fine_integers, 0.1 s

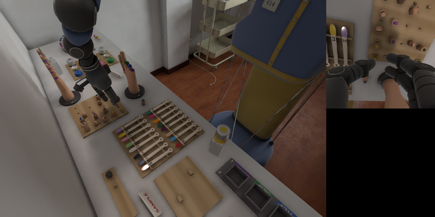R 798 -209 883, -11 -13 -99, 22 -97 10, 20, tips 0 -22 176, 15 21 178, -15 20 178. Base. Camera 853 332 1365, -32 -58 -75, -85 53 -5
79752,-20874,88300,30019,3183,-1876,2015,0,-2214,17616,1517,2084,17801,-1517,2018,17791,0,0,0

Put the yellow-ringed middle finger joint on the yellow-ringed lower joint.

80380,-20263,86261,29518,5514,-2015,1986,0,-2223,17613,1517,2080,17813,-1517,2015,17844,-2,4,3
